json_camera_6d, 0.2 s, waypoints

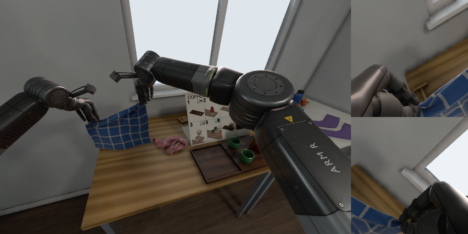R -149 -75 595, -7 73 68, -41 -64 65, 0, tips 15 40 124, 23 50 126, 3 46 125, -12 47 122, -28 49 109. L -353 9 579, 13 75 65, 28 60 -75, 0, tips 14 -39 125, 22 -51 126, 5 -51 125, -13 -47 121, -28 -49 109. Base. Camera 1352, 1 -83 -55
{"right": {"position": [-0.149, -0.075, 0.595], "rotation": [-0.911, 0.234, -0.339, -0.407, -0.643, 0.649], "gripper": 0.000, "thumb": [0.015, 0.040, 0.124], "index": [0.023, 0.050, 0.126], "middle": [0.003, 0.046, 0.125], "ring": [-0.012, 0.047, 0.122], "little": [-0.028, 0.049, 0.109]}, "left": {"position": [-0.353, 0.009, 0.579], "rotation": [0.952, -0.277, 0.130, 0.277, 0.601, -0.749], "gripper": 0.000, "thumb": [0.014, -0.039, 0.125], "index": [0.022, -0.051, 0.126], "middle": [0.005, -0.051, 0.125], "ring": [-0.013, -0.047, 0.121], "little": [-0.028, -0.049, 0.109]}, "base": [0.000, 0.000, 0.000]}

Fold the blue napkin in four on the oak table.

{"right": {"position": [-0.148, -0.062, 0.600], "rotation": [-0.911, 0.234, -0.339, -0.407, -0.643, 0.649], "gripper": 0.000, "thumb": [0.018, 0.068, 0.111], "index": [0.019, 0.032, 0.117], "middle": [0.005, 0.039, 0.121], "ring": [-0.012, 0.047, 0.122], "little": [-0.028, 0.049, 0.109]}, "left": {"position": [-0.353, 0.020, 0.583], "rotation": [0.952, -0.277, 0.130, 0.277, 0.601, -0.749], "gripper": 0.000, "thumb": [0.019, -0.071, 0.110], "index": [0.019, -0.032, 0.118], "middle": [0.005, -0.043, 0.121], "ring": [-0.013, -0.046, 0.121], "little": [-0.028, -0.049, 0.109]}, "base": [0.000, 0.000, 0.000]}
